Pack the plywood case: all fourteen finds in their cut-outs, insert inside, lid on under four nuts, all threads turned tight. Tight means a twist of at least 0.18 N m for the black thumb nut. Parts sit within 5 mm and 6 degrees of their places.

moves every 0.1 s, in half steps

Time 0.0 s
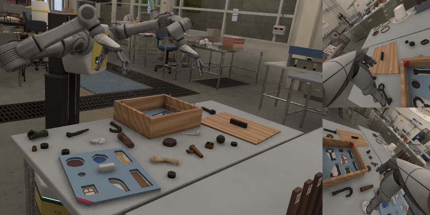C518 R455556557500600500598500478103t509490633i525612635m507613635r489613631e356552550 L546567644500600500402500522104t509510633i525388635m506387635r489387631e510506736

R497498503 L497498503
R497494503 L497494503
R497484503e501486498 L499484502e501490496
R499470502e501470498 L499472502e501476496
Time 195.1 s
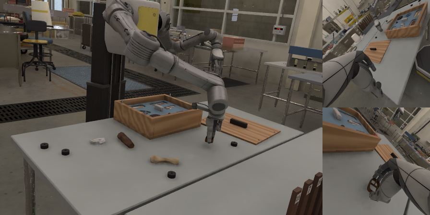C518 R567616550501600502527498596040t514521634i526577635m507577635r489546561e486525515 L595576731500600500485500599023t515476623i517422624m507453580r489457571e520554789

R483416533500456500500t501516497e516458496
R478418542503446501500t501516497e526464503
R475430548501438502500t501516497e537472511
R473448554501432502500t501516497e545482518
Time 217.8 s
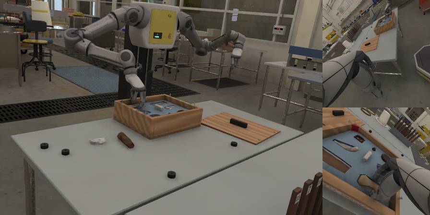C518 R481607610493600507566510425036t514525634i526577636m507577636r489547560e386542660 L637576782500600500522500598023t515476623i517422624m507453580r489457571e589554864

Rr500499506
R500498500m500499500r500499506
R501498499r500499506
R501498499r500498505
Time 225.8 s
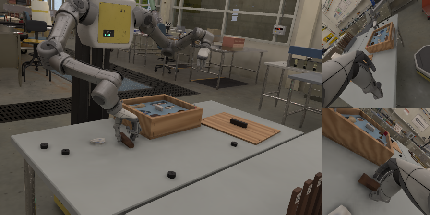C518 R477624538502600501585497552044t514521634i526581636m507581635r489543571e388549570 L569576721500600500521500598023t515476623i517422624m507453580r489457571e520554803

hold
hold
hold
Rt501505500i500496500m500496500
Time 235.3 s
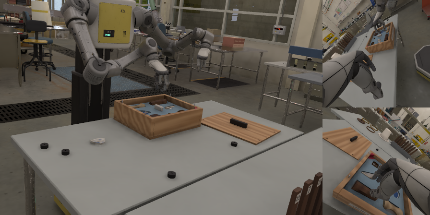C518 R509590636500600500567500426030t515528635i526574635m507574636r489543571e429568599 L569576721500600500522500598023t515476623i517422624m507453580r489457571e520554803

B506515491
B510524484
B513533478
B516541473
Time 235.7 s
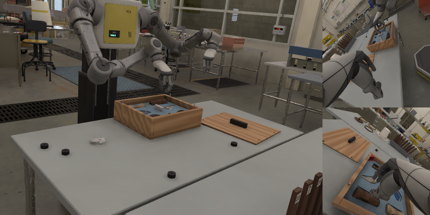C518 R517590636500600501563500423030t515528635i526574635m507574636r489543571e434568602 L581576717500600500527500596023t515476623i517422624m507453580r489457571e533554802

B519548469
B521552465
B524556462
B525560459
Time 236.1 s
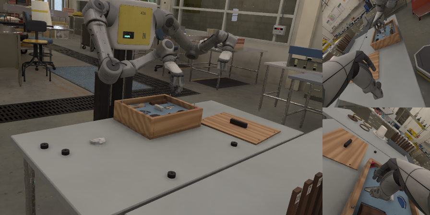C518 R529590634500600500556500417030t515528635i526574635m507574636r489543571e445568608 L601576709500600500535500594023t515476623i517422624m507453580r489457571e564554797

B526561459
B525561459
B525559460
B523557462
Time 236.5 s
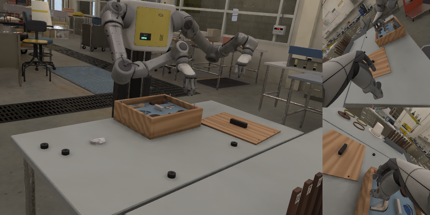C518 R548590629500600500545500410030t515528635i526574635m507574636r489543571e459568614 L629576694500600500548500588023t515476623i517422624m507453580r489457571e600554787

B521552465
B519546469
B516539473
B513532479
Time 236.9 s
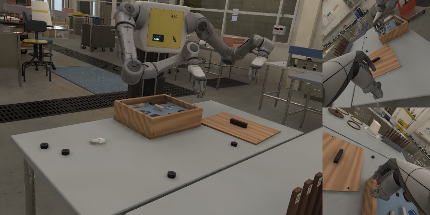C518 R560590624500600501537501407030t515528635i526574635m507574636r489543571e470568617 L646576682500600500555500583023t515476623i517422624m507453580r489457571e626554777

B509523484
B505514491
hold
hold
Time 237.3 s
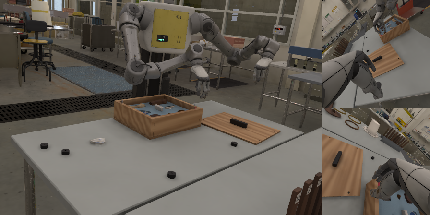C518 R562590623500600500534500406030t515528635i526574635m507574636r489543571e474568619 L650576679500600500557500582023t515476623i517422624m507453580r489457571e635554773

hold
hold
hold
hold
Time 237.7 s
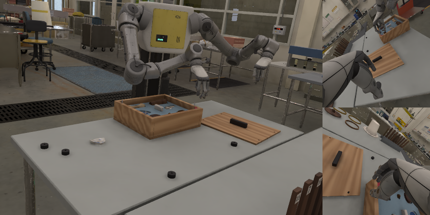C518 R562590623500600501535500406030t515528635i526574635m507574636r489543571e474568619 L650576679500600500557500582023t515476623i517422624m507453580r489457571e635554773

hold
hold
hold
hold
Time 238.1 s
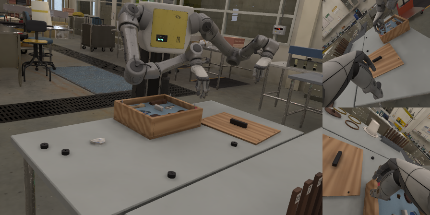C518 R562590623500600500535500406030t515528635i526574635m507574636r489543571e474568619 L649576679500600500557500582023t515476623i517422624m507453580r489457571e635554773

R491498495500502500500
R483498489500506500500t499497500i500503501m500504500
R468498478500512500500t499493500i500507501m500507500
R454498468500516500500t498490500i500510500m500510500
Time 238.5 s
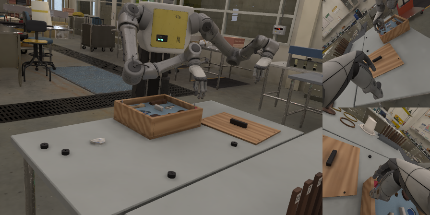C518 R558590620500600501529501404039t514523635i526579636m507579636r489543571e472569618 L650576679500600500557500582023t515476623i517422624m507453580r489457571e635554773

R438498454498522499500t498489500i500511500m500510500e453492483
R425500443498528499500t498489499i500511499m500511499e440462455
R417500436498532499500t498489500i500511500m500511500e430440440
R414498432500534500500t499492500e430438447
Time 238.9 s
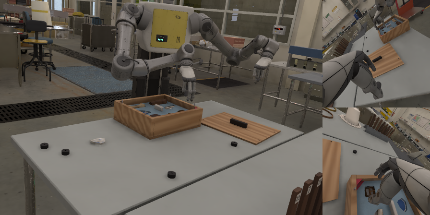C518 R543590607501600499509499400067t512509634i526593636m507593635r489543571e459563611 L650576679500600500557500582023t515476623i517422624m507453580r489457571e635554773

R412496432499534502500t499496500e429448461
R412498432499534502500e430460476
R412498432499534502500e430470487
R410498431499534502500e431472492
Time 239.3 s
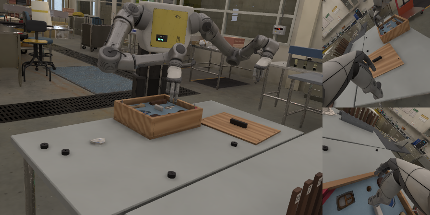C518 R524590592500600499484500401071t511507634i526595636m507595636r489543571e443554605 L650576679500600500557500582023t515476623i517422624m507453580r489457571e635554773

R412498432499532502500e432452483
R412498432498532499500e435426474
R410498431497534501500e438410471
R410498431499534502500e444410478
